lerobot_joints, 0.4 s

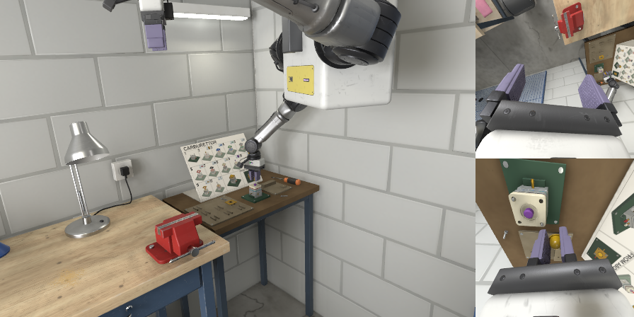R joints -42 52 10 69 71 -46 -76, 91 -679 77, 0 -1 -100, 71 -70 1, 19. L joints 112 13 -86 94 113 -97 84, 448 -30 691, 0 0 -100, 0 -100 0, 94. Torso joints 674. Base. Camera 385 841 618, -13 -95 -27, -99 16 -6
{"right_j1.pos": -42.2, "right_j2.pos": 51.9, "right_j3.pos": 9.9, "right_j4.pos": 69.2, "right_j5.pos": 70.9, "right_j6.pos": -46.3, "right_j7.pos": -76.2, "right_grip.pos": 20, "left_j1.pos": 112.3, "left_j2.pos": 12.8, "left_j3.pos": -86.1, "left_j4.pos": 94.3, "left_j5.pos": 112.6, "left_j6.pos": -96.8, "left_j7.pos": 83.6, "left_grip.pos": 100, "t1.pos": 673.7, "forward.pos": 0.0, "left.pos": 0.0, "turn_left.pos": 0.0}

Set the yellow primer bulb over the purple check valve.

{"right_j1.pos": -47.5, "right_j2.pos": 54.0, "right_j3.pos": 7.0, "right_j4.pos": 82.5, "right_j5.pos": 64.0, "right_j6.pos": -44.5, "right_j7.pos": -74.1, "right_grip.pos": 15, "left_j1.pos": 112.3, "left_j2.pos": 12.8, "left_j3.pos": -86.1, "left_j4.pos": 94.3, "left_j5.pos": 112.5, "left_j6.pos": -96.8, "left_j7.pos": 83.7, "left_grip.pos": 100, "t1.pos": 673.8, "forward.pos": 0.1, "left.pos": 0.1, "turn_left.pos": 0.0}
